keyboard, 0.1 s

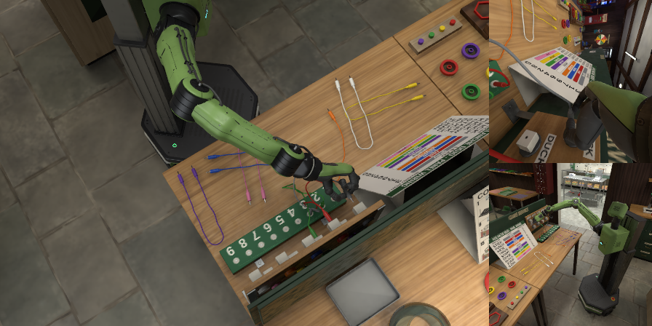R 199 1471 465, 44 62 -65, 82 1 57, 1, tips 17 35 106, 18 58 108, 7 45 64, -10 43 56. Base. Camera 2512, -5 93 36, 100 6 0

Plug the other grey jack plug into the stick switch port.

> s1 x1
